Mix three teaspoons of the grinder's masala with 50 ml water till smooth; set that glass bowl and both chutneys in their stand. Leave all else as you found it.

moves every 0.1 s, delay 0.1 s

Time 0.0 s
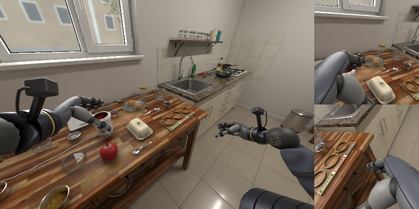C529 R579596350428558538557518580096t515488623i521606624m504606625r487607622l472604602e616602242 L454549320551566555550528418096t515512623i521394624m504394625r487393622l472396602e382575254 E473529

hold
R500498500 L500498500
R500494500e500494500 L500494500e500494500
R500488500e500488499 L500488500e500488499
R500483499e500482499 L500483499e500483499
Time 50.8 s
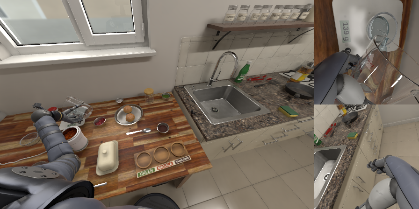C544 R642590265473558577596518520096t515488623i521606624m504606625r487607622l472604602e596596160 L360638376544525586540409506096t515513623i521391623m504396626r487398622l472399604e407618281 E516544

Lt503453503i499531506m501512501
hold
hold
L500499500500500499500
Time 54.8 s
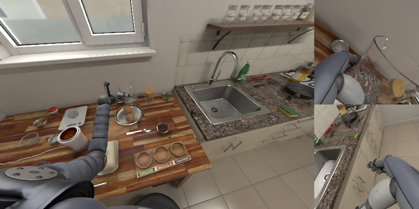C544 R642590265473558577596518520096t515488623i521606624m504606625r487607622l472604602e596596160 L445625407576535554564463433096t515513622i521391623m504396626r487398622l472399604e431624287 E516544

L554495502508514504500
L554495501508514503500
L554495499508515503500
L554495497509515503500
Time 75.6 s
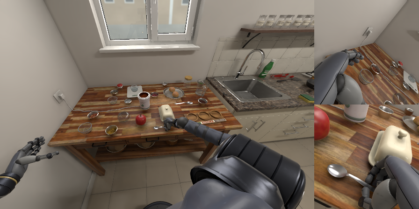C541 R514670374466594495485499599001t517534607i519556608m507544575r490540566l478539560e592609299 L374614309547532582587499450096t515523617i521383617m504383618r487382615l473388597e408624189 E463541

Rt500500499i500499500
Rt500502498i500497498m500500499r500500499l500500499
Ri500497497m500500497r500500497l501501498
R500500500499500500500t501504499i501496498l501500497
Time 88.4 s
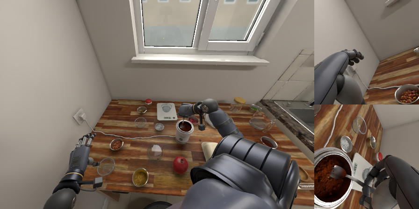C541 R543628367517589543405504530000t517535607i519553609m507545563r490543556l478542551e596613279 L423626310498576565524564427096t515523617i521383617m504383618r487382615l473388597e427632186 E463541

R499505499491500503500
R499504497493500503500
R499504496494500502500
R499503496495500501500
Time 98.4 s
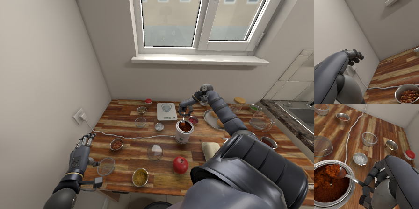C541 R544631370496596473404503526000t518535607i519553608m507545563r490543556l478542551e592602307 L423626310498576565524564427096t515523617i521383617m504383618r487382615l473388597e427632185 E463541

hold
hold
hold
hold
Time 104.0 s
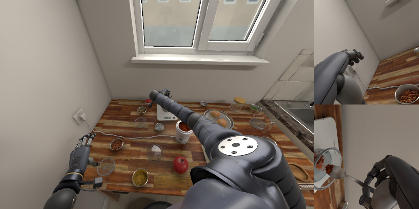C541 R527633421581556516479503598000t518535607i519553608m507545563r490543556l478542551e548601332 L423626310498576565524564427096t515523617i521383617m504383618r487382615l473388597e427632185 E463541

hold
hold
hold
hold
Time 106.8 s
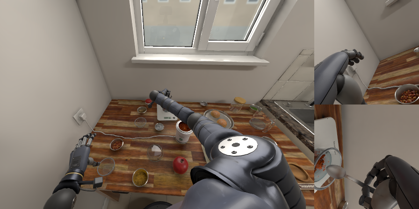C541 R527633421581556516479503598000t518535607i519553608m507544568r490541561l478540555e548601332 L423626310498576565524564427096t515523617i521383617m504383618r487382615l473388597e427632185 E463541

hold
hold
hold
hold
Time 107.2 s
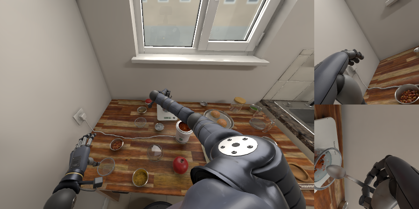C541 R527633421581556516479503598000t518535607i519553608m507544568r490541561l478540555e548601332 L423626310498576565524564427096t515523617i521383617m504383618r487382615l473388597e427632185 E463541

hold
hold
hold
hold
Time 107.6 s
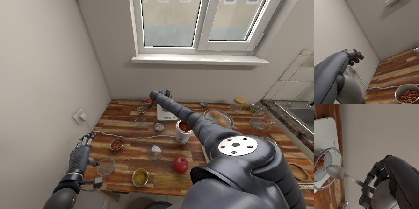C541 R527633421581556516479503598000t518535607i519553608m507544568r490541561l478540555e548601332 L423626310498576565524564427096t515523617i521383617m504383618r487382615l473388597e427632185 E463541

hold
hold
hold
hold
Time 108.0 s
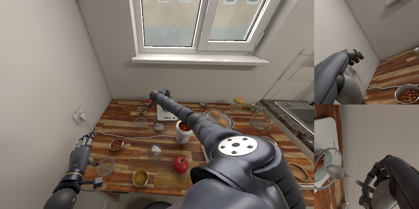C541 R527633421581556516479503598000t518535607i519553608m507544568r490541561l478540555e548601332 L423626310498576565524564427096t515523617i521383617m504383618r487382615l473388597e427632185 E463541

R503494500499500504500
R506486500498500508500
R510473496498497509500
R511462490498494508500
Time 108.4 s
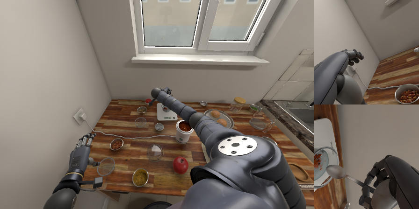C541 R528630421577562515478503598000t518535607i519553608m507544568r490541561l478540555e551601332 L423626310498576565524564427096t515523617i521383617m504383618r487382615l473388597e427632185 E463541

R510454483498492505500
R509450479497491503500
R508448478497490502500
R508449478498489501500e530480500
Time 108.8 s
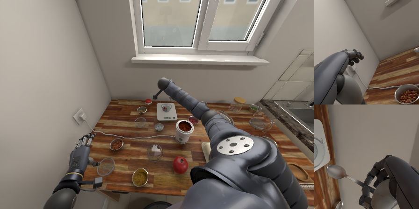C541 R532610414569568523466504594000t518535607i519553608m507544568r490541561l478540555e564597331 L423626310498576565524564427096t515523617i521383617m504383618r487382615l473388597e427632185 E463541

R509454476498488501500
R511460474497488502500
R512469472497487503500
R513476471497486503500i500497498
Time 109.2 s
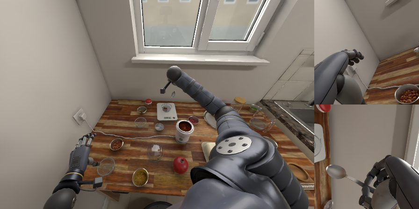C541 R536591404563571533449505586000t518535607i519553608m507544568r490541561l478540555e578588330 L423626310498576565524564427096t515523617i521383617m504383618r487382615l473388597e427632185 E463541

R513485469497485503500
R513493468497484502500e537490473
R512501468497484502500e524514470
R513507468497484503500e512531467
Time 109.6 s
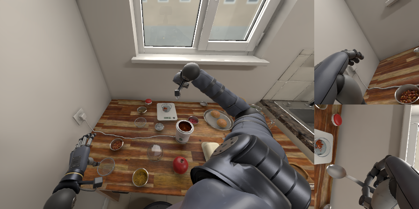C541 R540586392553574543432506573000t518535607i519553608m507544568r490541561l478540555e594582321 L423626310498576565524564427096t515523617i521383617m504383618r487382615l473388597e427632185 E463541

R514515469497484503500e507541461
R515522469497484503500
R515531468496485503500
R514537469497486502500e503534445
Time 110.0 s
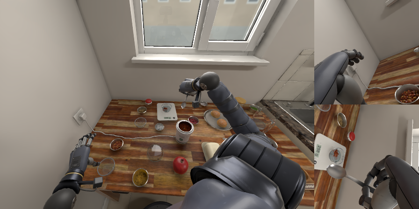C541 R545591379537577551416505554000t518535607i519553608m507544568r490541561l478540555e598598304 L423626310498576565524564427096t515523617i521383617m504383618r487382615l473388597e427632185 E463541

R513542470497486502500e503527441
R513545471497486502500
R510539479498489502500t501506497i501496498l501500500
R504528491
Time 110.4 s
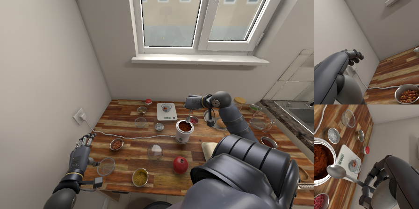C541 R551611364522581555405503532000t518535607i519553608m507544568r490541561l478540555e598611279 L423626310498576565524564427096t515523617i521383617m504383618r487382615l473388597e427632186 E463541

R500521499t501507496i501495497m500500499r500500499l501500499
R499518501
R500516500499500500500t501508496i501494497m500500498r500501498l500501498
R500514499498500500500t501509495i501493496r500501498
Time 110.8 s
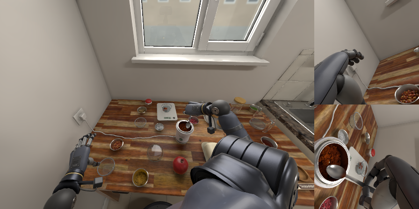C541 R551619363520581555405503530000t518535607i519553608m507544567r490541560l479540554e597614270 L423626310498576565524564427096t515523617i521383617m504383618r487382615l473388597e427632185 E463541

R501512500497500501500m500501498
R501511502496500501500t502510494i502492496m500501498r500501498l500501499
R500510503494500502500
R500508503491500502500
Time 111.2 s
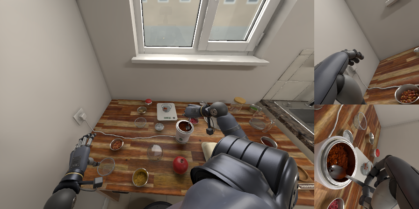C541 R551625364519583552405503530000t518535607i519553608m507545565r490542558l478541553e596615270 L423626310498576565524564427096t515523617i521383617m504383618r487382615l473388597e427632186 E463541

R501506502490500503500t501511494i500492495m500500498r500500499l500500499
R501505501489500503500
R500505500490500503500
R499505498492500502500
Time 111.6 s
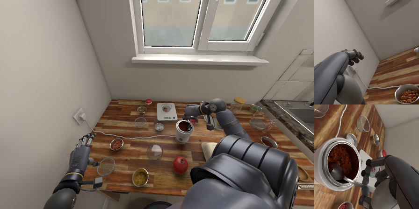C541 R551629364515592537404504529000t518536607i524549605m507545563r490543557l478542551e597613275 L423626310498576565524564427096t515523617i521383617m504383618r487382615l473388597e427632185 E463541

R499504496493500502500t502511494i497494498r499501499
R499503496495500502500
R499502496496500501500
R499502497497500501500t503508496i499494497
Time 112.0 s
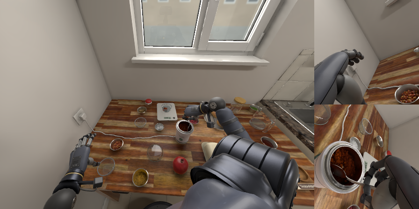C541 R551631363513595529404504529000t517539606i521550607m507545563r490543556l478542551e598612277 L423626310498576565524564427096t515523617i521383617m504383618r487382615l473388597e427632185 E463541

R500501499496500501500t504509495
R500501501495499501500
R500500503493499502500
R501500504490500503500t504506497i501497499
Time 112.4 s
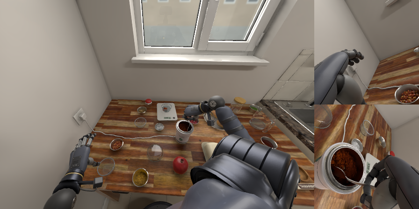C541 R551632362511597522404504528000t517538606i519550607m507545563r489543556l478542551e598611280 L423626310498576565524564427096t515523617i521383617m504383618r487382615l473388597e427632185 E463541

R502501506488501504500t502504498i500498500
R502502507486500504500t502504498
R502501507485500504500i500497499m500500501
R502500507484500504500
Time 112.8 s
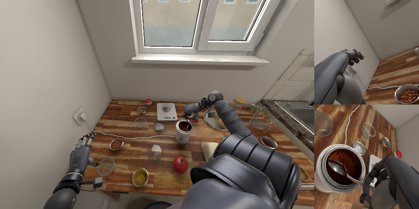C541 R551632364505600503404504528000t518538606i519551608m507545563r489543556l478542551e598608288 L423626310498576565524564427096t515523617i521383617m504383618r487382615l473388597e427632185 E463541

R502500507484500505500
R502500507485500505500
R502499506487500504500
R501497505489500503500
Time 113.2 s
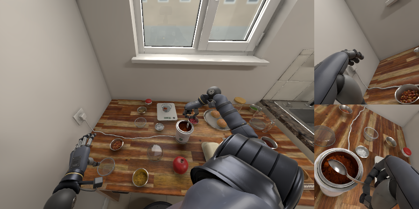C541 R552632366499598483404504527000t518538606i519551608m507545563r489543556l478542551e598604298 L423626310498576565524564427096t515523617i521383617m504383618r487382615l473388597e427632185 E463541

R501496504493500502500
hold
hold
hold
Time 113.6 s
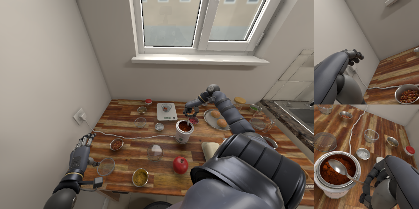C541 R552631367496596472404504526000t518538606i519551608m507545563r489543556l478542551e597601303 L423626310498576565524564427096t515523617i521383617m504383618r487382615l473388597e427632185 E463541

hold
hold
hold
hold
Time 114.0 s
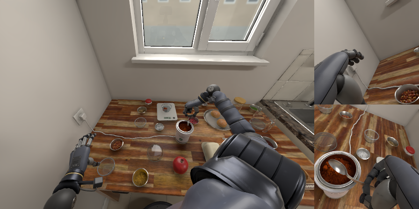C541 R552631367496596472404504526000t518538606i519551608m507545563r489543556l478542551e597601303 L423626310498576565524564427096t515523617i521383617m504383618r487382615l473388597e427632185 E463541

hold
hold
hold
hold
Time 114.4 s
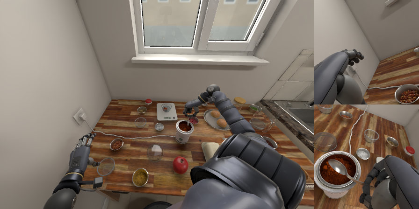C541 R552631367496596472404504526000t518538606i519551608m507545563r489543556l478542551e597601303 L423626310498576565524564427096t515523617i521383617m504383618r487382615l473388597e427632185 E463541

hold
hold
hold
hold
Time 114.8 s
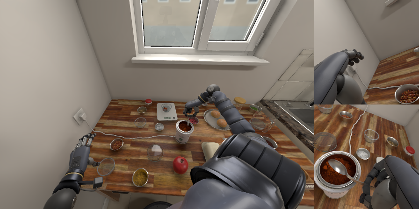C541 R552631367496596472404504526000t518538606i519551608m507545563r489543556l478542551e597601303 L423626310498576565524564427096t515523617i521383617m504383618r487382615l473388597e427632185 E463541

hold
hold
hold
hold
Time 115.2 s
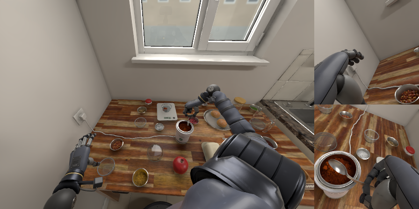C541 R552631367496596472404504526000t518538606i519551608m507545563r489543556l478542551e597601303 L423626310498576565524564427096t515523617i521383617m504383618r487382615l473388597e427632185 E463541

hold
hold
hold
hold
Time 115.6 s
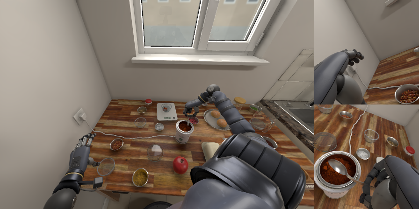C541 R552631367496596472404504526000t518538606i519551608m507545563r489543556l478542551e597601303 L423626310498576565524564427096t515523617i521383617m504383618r487382615l473388597e427632185 E463541

Rt501503498i501496497r500500501
hold
hold
hold
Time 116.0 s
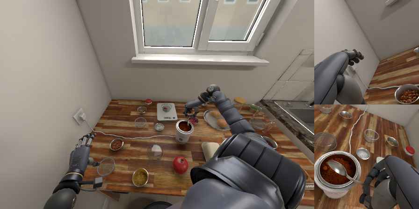C541 R552631367496596472404504526000t518538606i519550607m507545563r490543557l478542551e597601303 L423626310498576565524564427096t515523617i521383617m504383618r487382615l473388597e427632185 E463541

hold
hold
hold
hold
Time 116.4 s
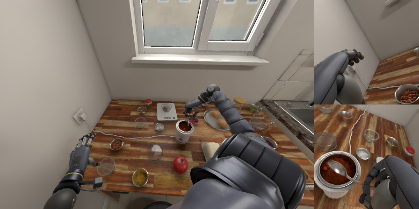C541 R552631367496596472404504526000t518538606i520550607m507545563r490543557l478542551e597601303 L423626310498576565524564427096t515523617i521383617m504383618r487382615l473388597e427632185 E463541

hold
hold
hold
hold
